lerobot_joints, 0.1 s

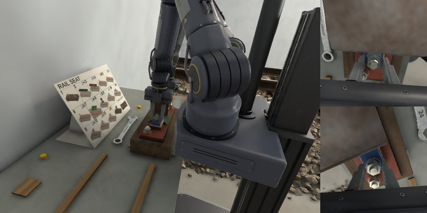R joints -2 40 -1 133 -70 20 -11, 319 -179 142, 0 0 -100, 99 -16 0, 32. L joints -53 57 -15 121 -7 17 -30, 292 -19 143, 0 0 -100, -98 -17 0, 32. Torso joints 581. Base. Camera 28 649 514, 32 -85 -42, -92 -39 8
{"right_j1.pos": -2.4, "right_j2.pos": 40.1, "right_j3.pos": -1.4, "right_j4.pos": 132.8, "right_j5.pos": -70.1, "right_j6.pos": 20.4, "right_j7.pos": -10.7, "right_grip.pos": 29, "left_j1.pos": -53.1, "left_j2.pos": 56.6, "left_j3.pos": -15.0, "left_j4.pos": 121.1, "left_j5.pos": -7.2, "left_j6.pos": 17.1, "left_j7.pos": -29.7, "left_grip.pos": 29, "t1.pos": 581.2, "forward.pos": 0.0, "left.pos": 0.0, "turn_left.pos": 0.0}

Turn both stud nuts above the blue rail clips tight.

{"right_j1.pos": 2.4, "right_j2.pos": 40.1, "right_j3.pos": 3.8, "right_j4.pos": 132.7, "right_j5.pos": -72.8, "right_j6.pos": 23.4, "right_j7.pos": -34.5, "right_grip.pos": 35, "left_j1.pos": -53.0, "left_j2.pos": 56.7, "left_j3.pos": -14.9, "left_j4.pos": 121.2, "left_j5.pos": -7.4, "left_j6.pos": 17.0, "left_j7.pos": -29.9, "left_grip.pos": 0, "t1.pos": 581.3, "forward.pos": 0.0, "left.pos": -0.1, "turn_left.pos": 0.0}
